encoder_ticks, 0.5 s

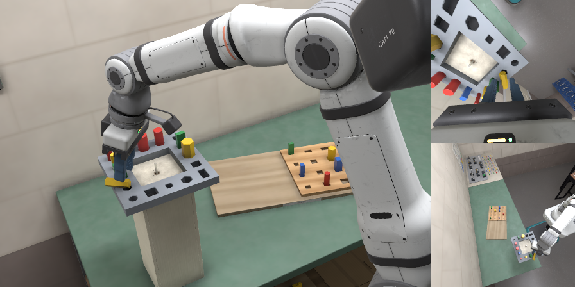R joints -24 17 97 6 53 -21, 559 243 1147, 17 17 -97, -67 74 1, 27. Torso joints 536. Camera -229 483 1738, 72 -41 -56, -54 -84 -7
1773,2236,3156,2113,2651,1810,27,536

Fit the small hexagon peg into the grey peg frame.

1774,2237,3161,2120,2645,1776,27,536
